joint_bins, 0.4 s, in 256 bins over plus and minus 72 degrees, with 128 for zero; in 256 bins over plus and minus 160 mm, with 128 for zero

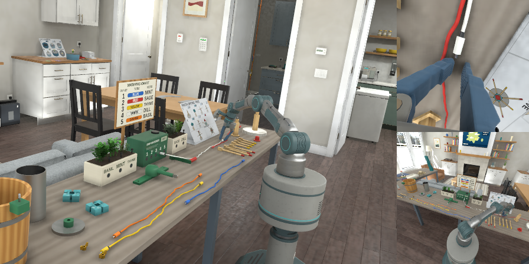R joints 41 64 48 12 56 37, 662 -487 13, 26 0 -96, 96 11 26, 20. Torso joints 57. Base. Camera -354 2008 743, 42 -87 -25, -88 -46 11

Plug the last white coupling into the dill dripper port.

128 125 135 129 124 127 58 128 128 128 128
